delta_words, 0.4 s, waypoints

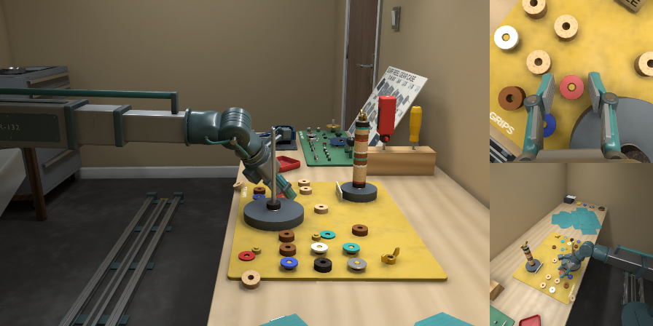R 84 391 989, 49 80 35, 59 0 -81, 43. Base. Camera 424, -1 30 95, 100 3 0

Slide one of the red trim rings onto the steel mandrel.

R right 0 close 19 B500500500
